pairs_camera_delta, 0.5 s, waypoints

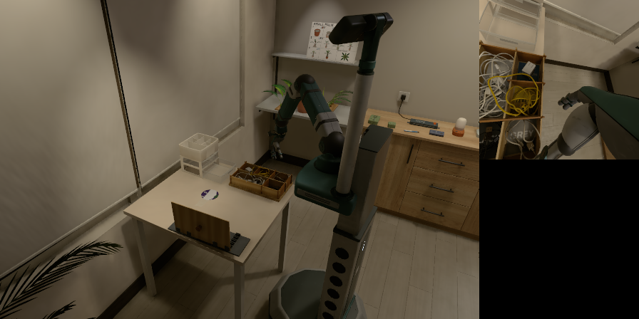R 230 -15 1980, 17 99 3, -28 1 96, 96, tips 15 -10 124, 24 104 125, 6 105 125. Base. Camera 1151, 0 -86 -51

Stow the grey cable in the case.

position x=+21 y=+17 z=-14 rotation rx=+5.5 ry=-3.8 rz=-1.3 grip=-22 thumb thumb_x=+0 thumb_y=+15 thumb_z=+1 index index_x=+0 index_y=-12 index_z=+1 middle middle_x=+0 middle_y=-10 middle_z=+0 | base forward=+0 left=+0 turn_left=+0.0
